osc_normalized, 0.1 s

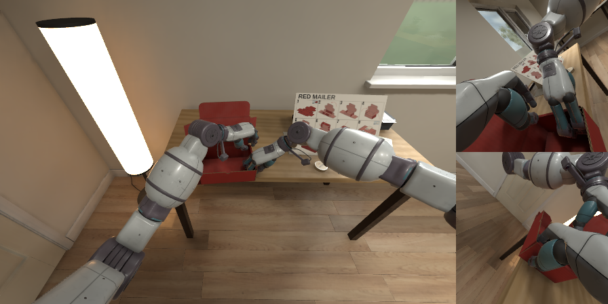R 733 -131 812, 17 12 -98, -10 99 10, 4, tips 21 61 152, 30 85 154, 6 85 152. L 796 -89 912, 36 -30 -88, -43 79 -44, 13, tips 21 -41 153, 29 -74 154, 6 -75 154. Base. Head 0 43. Camera 214 0 1411, 73 0 -68, 0 -100 0

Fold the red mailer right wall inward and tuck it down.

[0.000, 0.000, 0.000, 0.000, 0.000, 0.000, 1.00, 0.000, 0.000, 0.000, 0.000, 0.000, 0.000, 0.000, 0.000, 0.000, 0.000, 0.000, 0.000, 0.000, 0.000, 0.000, 0.78, 0.000, 0.000, 0.000, 0.000, 0.000, 0.000, 0.000, 0.000, 0.000, 0.000, 0.000, 0.000, 0.000, 0.000]
